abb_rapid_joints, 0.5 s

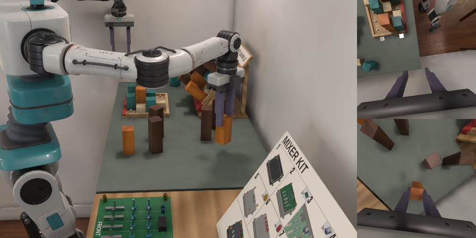R joints 87 46 -83 70 -94 94 -87, 563 -351 120, 1 0 -100, 94 34 1, 37. L joints 122 66 -122 91 -78 87 -89, 463 427 167, 0 0 -100, -93 36 0, 58. Torso joints 393. Camera -79 -1379 675, 38 82 -42, 91 -42 1
T_ROB_R: MoveAbsJ [87.2,46.3,-83.0,70.1,-93.8,93.7,-86.5], vmax, fine, tool0;
T_ROB_R: g_MoveTo 37.0;
T_ROB_L: MoveAbsJ [122.1,65.9,-122.1,91.1,-77.7,87.5,-89.5], vmax, fine, tool0;
T_ROB_L: g_MoveTo 58.0;
Set_torso [393.5];

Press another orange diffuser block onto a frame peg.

T_ROB_R: MoveAbsJ [95.3,43.2,-81.0,81.2,-88.1,102.9,-64.0], vmax, fine, tool0;
T_ROB_R: g_MoveTo 0.4;
T_ROB_L: MoveAbsJ [122.0,65.9,-122.2,91.1,-77.8,87.2,-89.5], vmax, fine, tool0;
Set_torso [395.3];
